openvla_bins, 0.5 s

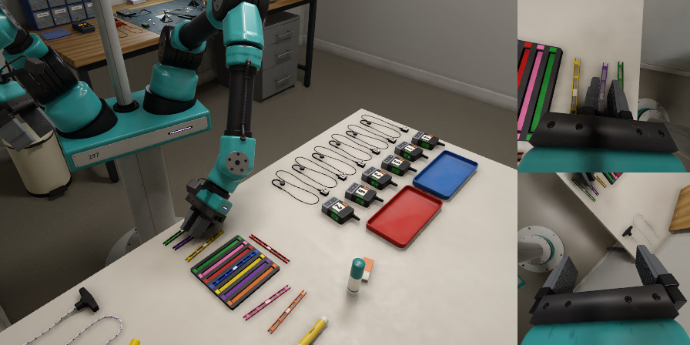R -443 -75 763, 53 77 35, 13 34 -93, 94. L -159 135 921, -53 84 -4, -71 -42 56, 17. Camera 698, -1 -79 -61

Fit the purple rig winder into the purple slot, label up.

128 128 128 128 128 128 255 128 128 128 128 128 128 5
